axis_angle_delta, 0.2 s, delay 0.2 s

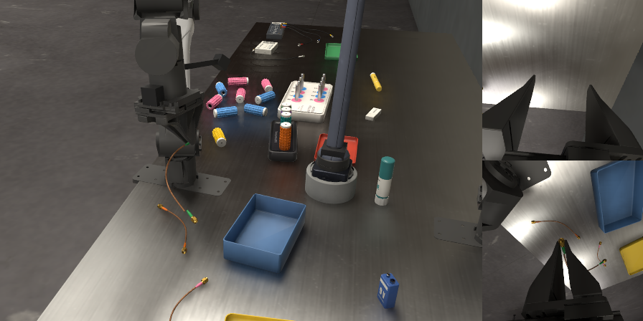R 165 -226 160, 8 9 -99, 19 98 10, 8. L 398 296 129, 2 -5 -100, 3 100 -5, 75. Camera 876 107 558, -82 -28 -49, -32 95 0

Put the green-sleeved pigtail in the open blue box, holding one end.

right position: -6.6 5.2 -0.2; rotation: 0.84 0.46 -0.29 5.4; gripper: 0.0
